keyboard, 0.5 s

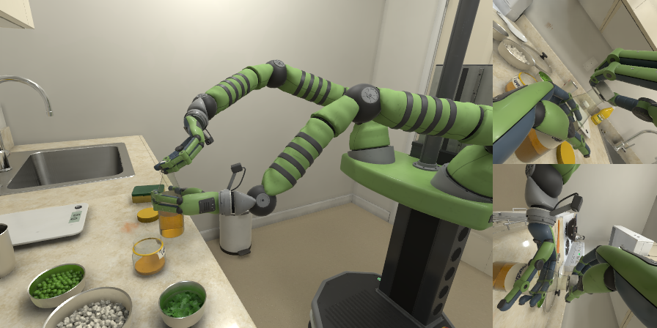R -195 225 610, -64 48 -60, 62 -13 -77, 21, tips 16 33 149, 22 71 145, 6 67 145. L -205 310 630, -85 9 53, 53 4 85, 37, tips 15 -5 149, 24 -61 143, 6 -54 144. Camera 408, 1 34 94, 100 -2 0

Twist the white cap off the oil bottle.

R> a4 s2 q17 x14 L> x15 middle 0 0 2
